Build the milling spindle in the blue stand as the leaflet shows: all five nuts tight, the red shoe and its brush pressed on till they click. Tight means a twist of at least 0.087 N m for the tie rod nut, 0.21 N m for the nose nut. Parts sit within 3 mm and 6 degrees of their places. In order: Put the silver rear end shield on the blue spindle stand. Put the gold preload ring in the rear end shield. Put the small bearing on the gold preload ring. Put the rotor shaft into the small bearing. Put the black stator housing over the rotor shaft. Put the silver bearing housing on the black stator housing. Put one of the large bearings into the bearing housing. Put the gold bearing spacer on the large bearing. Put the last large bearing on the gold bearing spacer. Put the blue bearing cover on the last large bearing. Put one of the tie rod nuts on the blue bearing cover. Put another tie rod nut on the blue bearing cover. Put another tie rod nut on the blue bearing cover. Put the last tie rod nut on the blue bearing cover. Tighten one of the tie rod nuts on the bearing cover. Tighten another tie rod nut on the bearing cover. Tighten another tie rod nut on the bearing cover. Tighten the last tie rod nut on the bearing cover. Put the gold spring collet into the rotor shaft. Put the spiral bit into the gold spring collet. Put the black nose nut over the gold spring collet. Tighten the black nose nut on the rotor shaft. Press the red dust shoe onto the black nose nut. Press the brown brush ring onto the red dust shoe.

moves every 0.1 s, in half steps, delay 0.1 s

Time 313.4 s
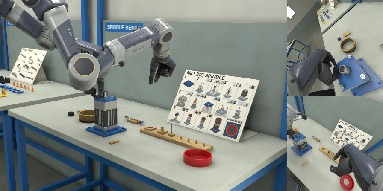C513 R512558570470594517549499587012t515528625i515566625m506544574r490540566l479539560e456540499 L446594640500600501579500439001t518466606i519443608m506457574r490460566l478461560e395523637

Lt501489494i502510493
L497500499500504500500t501490495m500500497l501499497
L496498501500526500500t501490496i502510495m500500497r500500497l501499497
L496498501500548500500m500500497
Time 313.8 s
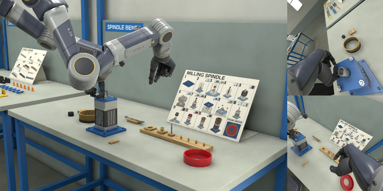C513 R512558571470594517549499587012t515528625i515566625m506544574r490540566l479539560e456540499 L446594639500600500580500440000t518465605i519443607m506457571r490460563l479460557e395523636

L497500503500570500500i501511494m500500497r500500497l500500498e467502538
L497500503500590500500t501489495i501512493m500500497r500499497l500500498
L494498502500602500500t501489495m500500497l500500498e447490558
L494498502500604500500m500500497r500499497l500499498
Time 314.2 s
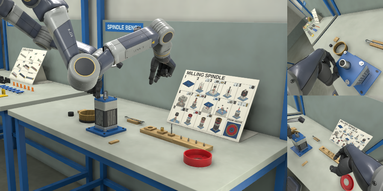C513 R512558570470594517549499587012t515528625i515566625m506544574r490540566l479539560e457540498 L446594640500600500524500403000t518464605i518444608m506456567r490459559l479460554e385523647

L494498502502604499500m500500497l500499498e443472564
L495498504502604499500r500499498l500499498
L497498503500604500500e442448562
L497498503500602500500t500491495i502511493m500499499r500499499
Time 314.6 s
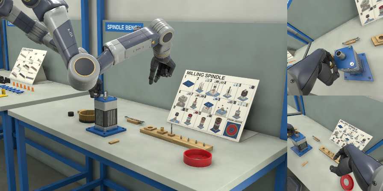C513 R512558570470594517549499587012t515528625i515566625m506544574r490540566l479539560e457540498 L446594640500600500448500415000t518463605i518444608m506456564r490458557l478459552e372515661

L496498501500574500500t500496498i501505497e463452537
L496500501500536500500t500501500i500500499m500500501r500501501l500500501
L496498501t500502501i500499500m500501501r500501501
L496498501499494498500t500504501i500498500
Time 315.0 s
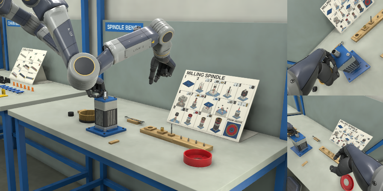C513 R512558571470594517549499587012t515528625i515566625m506544574r490540566l479539560e456540498 L446594641499600501421500438000t518463605i518442609m506456564r490459557l478459552e367508666

L497498499499474498500t500505501i500497500
L498498501499452498500t500502500e526530478
L498500501500428500500t500501500
L500500500500406500500i499498500e555550447
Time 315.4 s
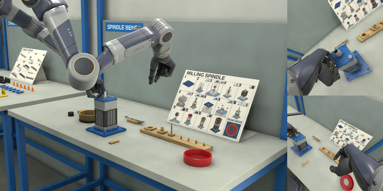C513 R512558570471594517549499587012t515528625i515566625m506544574r490540566l479539560e457540498 L446594641500600500446500416004t518467606i518439609m506457564r490459557l478459552e371515661

L499500496500396500500t500501500m500500505r500501503l501502503
L499500496502392499500t499499500i500503499m500500510r500501507l501502507e566538431
L497500497500392500500t500496500i501506499r500501508
L497498497500392500500t500496501e563514434
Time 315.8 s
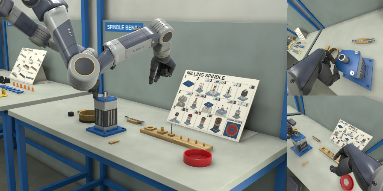C513 R512558570470594517549499587012t515528625i515566625m506544574r490540566l479539560e457540498 L446594640501600500523500403003t518466606i518440608m506457573r490460564l479461558e384524647

L497500497500394500500i501505500
L499500498500396500500t500502500i500501500
L497500499500426500500t500498498i500504498m500500499r500499499l500500499
L497500497500470500500m500500497r500499498l500500498
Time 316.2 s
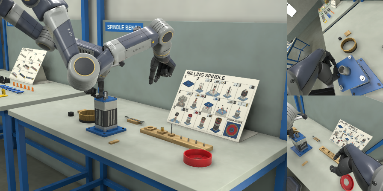C513 R512558570471594517549499587012t515528625i515566625m506544574r490540566l479539560e457540499 L446594640500600500579500438001t517466607i519443608m506457574r490460566l479461559e393524637

L496500500500494500500t501496498i501505497r500500497
Lt501496498i501506497m500500497r500500497l501500497
L497500499500502500500t500495498m500500497r500500497
L498500501500530500500i501506497m500500497l500499498e491496516
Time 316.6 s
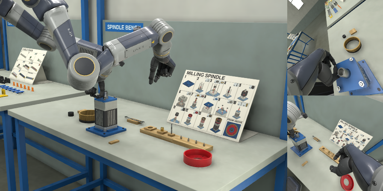C513 R512558570470594517549499587012t515528625i515566625m506544574r490540566l479539560e456540498 L446594639500600500583500444000t518465606i519444607m506457570r490460562l479461556e395524635

L496500501500570500500t500494497i501507497r500499498
L496500501500592500500t501493497m500499498l500499498
L496500501500598500500t501492497i501508496m500499498r500499498e449498553
L496500501500598500500
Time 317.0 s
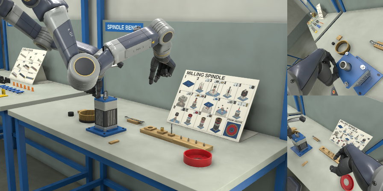C513 R512558570470594517549499587012t515528625i515566625m506544574r490540566l479539560e457540498 L446594640500600500535500406000t517464606i519444608m506456567r490459560l479460554e386524645

L496500501500598500500t501491496i502510495m500500498r499499498e445480559
L496500501500598500500t501490495l500499499
L496500501500598500500i502511494m500500498r500499498e443460560
L498500501500596500500t502489494l500499499
